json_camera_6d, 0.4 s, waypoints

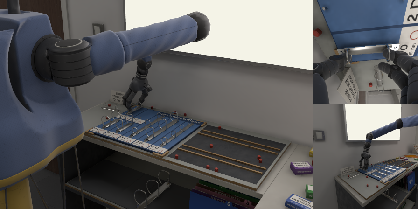R -124 0 2083, -23 82 52, -68 25 -69, 62, tips 0 -43 175, 15 44 176, -15 39 175. Base. Camera 1599, -1 -93 -36
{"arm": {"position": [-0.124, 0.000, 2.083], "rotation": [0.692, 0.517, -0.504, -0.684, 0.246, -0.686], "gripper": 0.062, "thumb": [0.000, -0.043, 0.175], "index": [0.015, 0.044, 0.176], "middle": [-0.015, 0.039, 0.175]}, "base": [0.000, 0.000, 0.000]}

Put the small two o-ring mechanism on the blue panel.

{"arm": {"position": [-0.125, 0.008, 2.087], "rotation": [0.692, 0.517, -0.504, -0.685, 0.247, -0.686], "gripper": 0.048, "thumb": [0.000, -0.040, 0.175], "index": [0.015, 0.038, 0.175], "middle": [-0.015, 0.039, 0.175]}, "base": [0.000, 0.000, 0.000]}
